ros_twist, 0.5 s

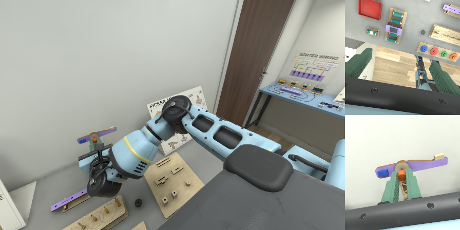R 593 -9 194, 100 -4 -1, -4 -100 0, 14. L 373 400 418, 0 0 -100, 0 -100 0, 110. Base. Head -37 35. Camera 116 -53 578, 66 -49 -57, -60 -80 0

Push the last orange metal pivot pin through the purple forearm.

right_twist: {linear: {x: 0.002, y: 0.000, z: 0.001}, angular: {x: 0.00, y: 0.00, z: 0.00}}
right_gripper: {position: 0.000}
left_twist: {linear: {x: 0.000, y: 0.000, z: 0.000}, angular: {x: 0.00, y: 0.00, z: 0.00}}
left_gripper: {position: 0.110}
cmd_vel: {linear: {x: 0.000, y: 0.000}, angular: {z: 0.000}}
head: {pan: 0.00, tilt: 0.00}
